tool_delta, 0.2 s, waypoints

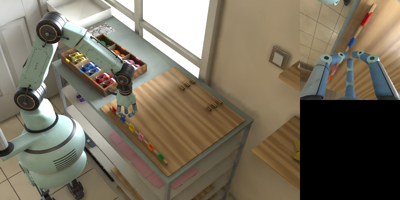R -98 1238 1123, 0 100 0, 77 0 64, 11, tips 0 -13 146, 12 7 146, -11 7 146. Base. Camera 2144, 1 71 70, 100 -1 0

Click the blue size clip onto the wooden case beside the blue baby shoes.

R513499509500500501507t500497500i503502500m497502500 B500500500
